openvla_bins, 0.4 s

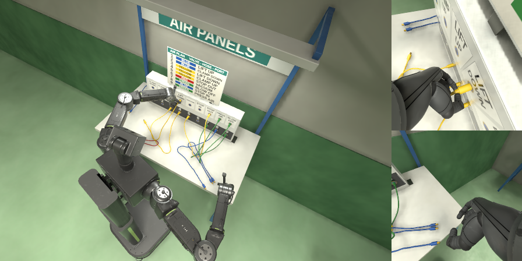R 160 320 1239, -43 3 90, 88 24 41, 14, tips 14 21 90, 14 58 91, 5 37 62, -9 34 56, -18 33 50. L -127 -206 1616, 70 27 66, 71 -9 -70, 0, tips 14 -30 89, 15 -48 91, 6 -37 56, -8 -35 50, -18 -34 45. Base. Camera 2212, 10 -58 -81

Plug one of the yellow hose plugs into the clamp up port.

136 139 173 130 151 122 44 128 128 128 128 128 128 128 128 128 128 128 128 128 128 128 109 131 110 129 129 127 47 128 132 129 128 124 129 128 129 131 128 128 132 128 128 131 128 128 128
